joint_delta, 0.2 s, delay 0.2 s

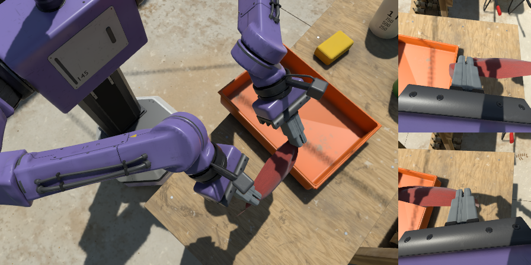R joints 122 22 72 83 71 68 30, 658 -29 1113, 65 19 -73, 27 -96 0, 2. L joints 126 34 67 91 66 71 34, 654 126 1113, 68 -8 -73, -11 -99 0, 2. Torso joints 699. Camera 654 -140 1683, -26 23 -94, 74 67 -4

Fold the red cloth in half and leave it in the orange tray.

R545387519512474559621501 L567687483617533522364501
